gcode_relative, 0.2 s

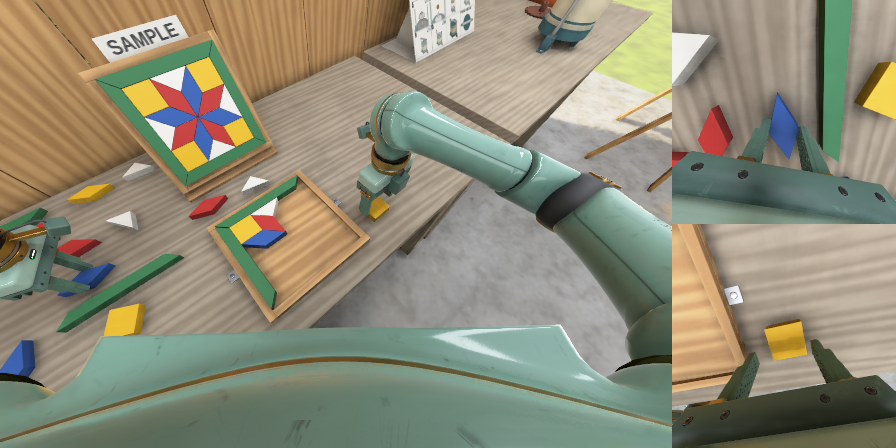R 439 -104 51, 0 1 -100, 65 -76 -1, 72. L 277 520 28, 0 -1 -100, -94 -34 1, 37. Base. Camera 140 -1 485, 48 -1 -88, -2 -100 0

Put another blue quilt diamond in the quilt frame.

T2 G91 G1 X0.2 Y-1.9 Z20.4 A0.0 B0.0 C0.0 S27.4
